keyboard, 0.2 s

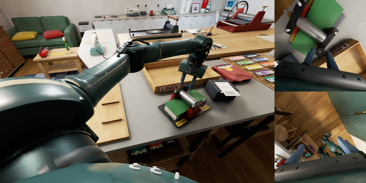R 463 236 -105, -1 100 -1, -16 -1 -99, 110. L 258 378 473, -1 100 0, -80 0 61, 37. Base. Head 41 42. Camera 1329, 0 67 74, 100 0 0

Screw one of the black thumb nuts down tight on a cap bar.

L> q22 z5
